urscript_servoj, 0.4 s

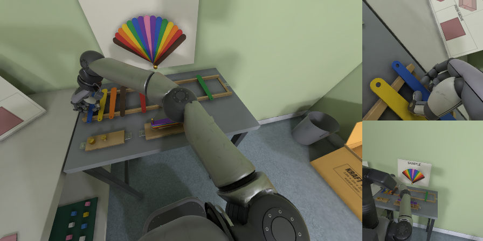R joints 102 -5 86 42 -55 -67 -41, 556 187 11, 0 0 -100, 10 99 0, 7, tips 14 25 91, 15 53 92, 6 37 62, -8 34 55. Torso joints 523. Base. Camera 122 -26 389, 58 -21 -79, -34 -94 0
servoj([1.7852, -0.0956, 1.5042, 0.7250, -0.9651, -1.1624, -0.7073])
rq_move(233)
set_thumb([0.014, 0.025, 0.091])
set_index([0.015, 0.053, 0.092])
set_middle([0.006, 0.037, 0.062])
set_ring([-0.008, 0.034, 0.055])
set_torso([0.523])
set_base([0.000, 0.000, 0.0000])

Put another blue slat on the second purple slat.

servoj([1.7845, -0.0957, 1.5031, 0.7261, -0.9650, -1.1614, -0.7071])
rq_move(255)
set_thumb([0.015, 0.027, 0.089])
set_index([0.015, 0.049, 0.090])
set_middle([0.006, 0.037, 0.059])
set_ring([-0.008, 0.034, 0.052])
